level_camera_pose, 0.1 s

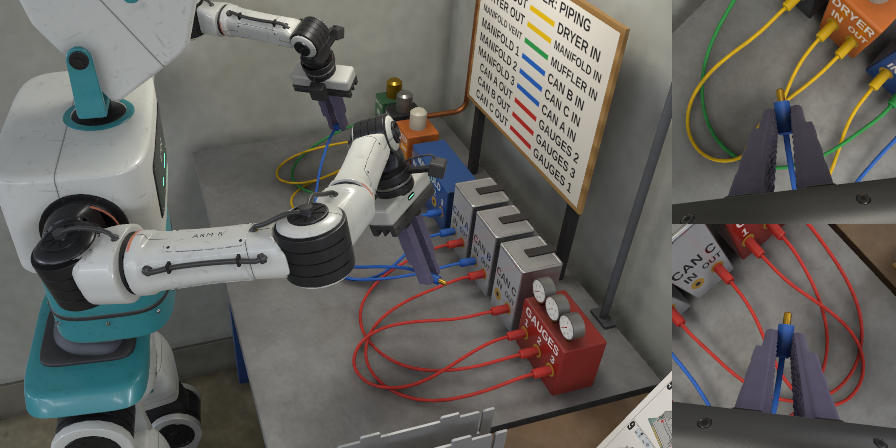R 153 795 904, 36 92 -16, -54 7 -84, 14. L 3 795 1410, 21 92 33, 92 -7 -38, 14. Base. Camera 1815, 0 61 79, 100 0 0
R538699476536592484446507416014 L501699603521592533592493462014 B500500500

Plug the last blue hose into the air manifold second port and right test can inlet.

R539700477537592485449507415000 L502700601522592532591493458000
